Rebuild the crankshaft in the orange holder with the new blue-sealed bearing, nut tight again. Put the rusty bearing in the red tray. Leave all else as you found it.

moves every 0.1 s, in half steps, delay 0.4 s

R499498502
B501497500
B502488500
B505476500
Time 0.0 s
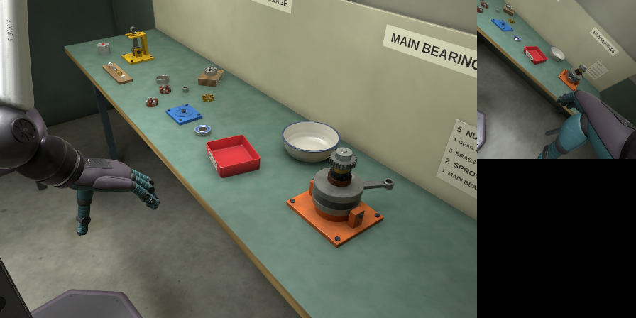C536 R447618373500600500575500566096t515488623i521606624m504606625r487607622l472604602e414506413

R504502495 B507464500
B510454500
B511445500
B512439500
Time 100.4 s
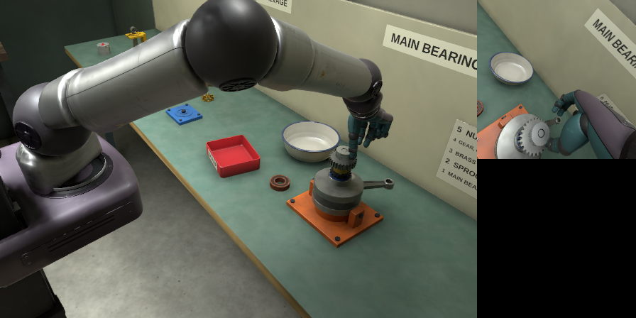C536 R568626436500600500561500579047t511513625i524575625m506575625r490540566l478539560e498538354

R477498512t506511500
R479498516t504513500
R482498519t503514500
R487498523t501515499
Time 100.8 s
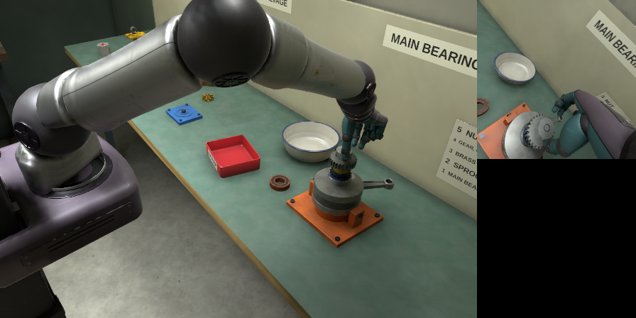C536 R565627435500600500561500579051t515509624i524575625m506575625r490540566l478539560e497536353

R491498524t499516499
R497498523t497515498
R501498521t495513498
R505498519t493510498
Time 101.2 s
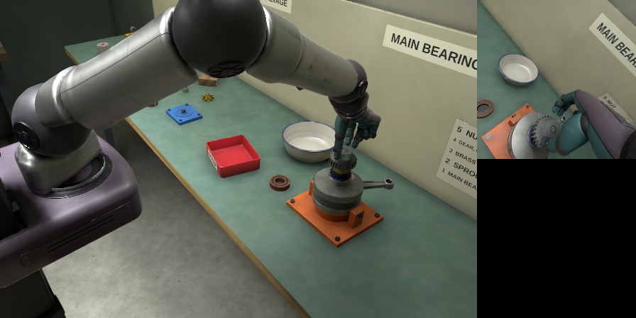C536 R561627437500600500561500579049t520511625i524575625m506575625r490540566l478539560e496534354

R506498518t492504499
R509498515t492501500
R511498512t493498500
R515498510t494496500
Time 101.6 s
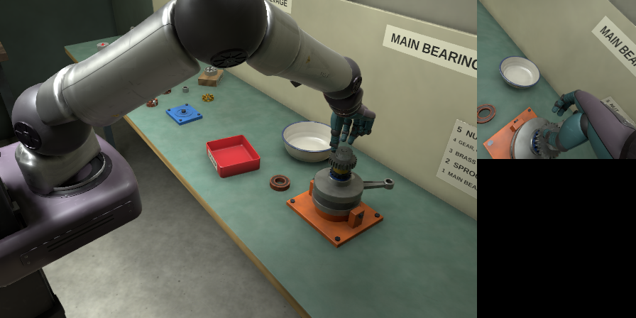C536 R560627440500600500561500579037t522523624i524575625m506575625r490540566l478539560e496532357

R518498507t495494500
R517498504t495493500
R518498499t496493501
R517498495t496493501
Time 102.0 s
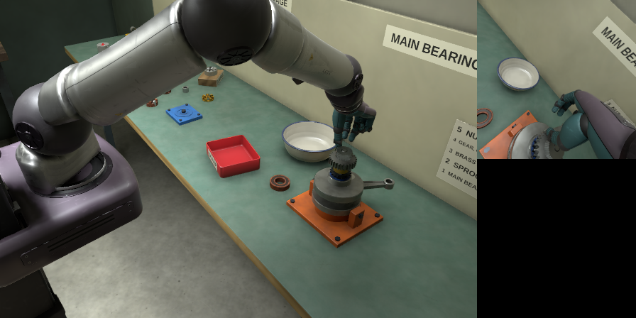C536 R562627444500600500561500579032t516528623i524575625m506575625r490540566l478539560e498533360

R516500490t497492501
R514500486
R511500483t498492500
R508500481t499491500
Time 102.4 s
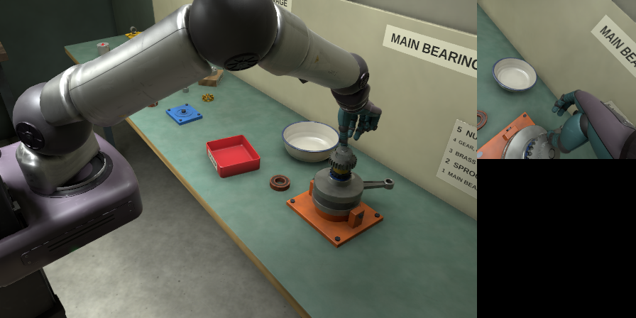C536 R565627445500600500561500579036t514524623i524575625m506575625r490540566l478539560e499535361

R504500480t500491501
R500500477t501490501
R496500476t502490501e498510480
R489502478t503490501
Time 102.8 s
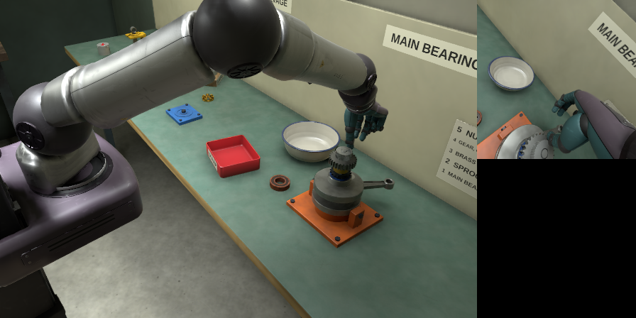C536 R568627443500600500561500579038t512522624i524575625m506575625r490540566l478539560e500537360

R485502480t505491501
R481500485
R479500488t507495500
R476500491t508498500
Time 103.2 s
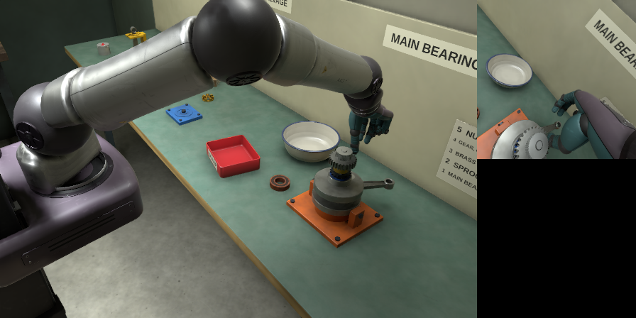C536 R570627440500600500561500579040t511520624i524575625m506575625r490540566l478539560e500538357

R474500494t508501500
R474498500t508504500
R473498504t508506500
R475498508t507508500
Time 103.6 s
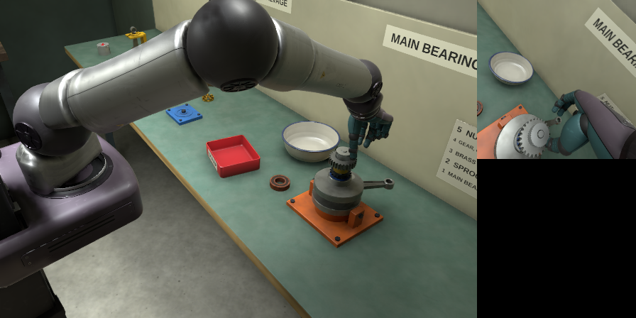C536 R568627436500600500561500579048t511512625i524575625m506575625r490540566l478539560e498538354

R476498511t507510500
R483498512t505512500
Rt504514499
Rt502515499
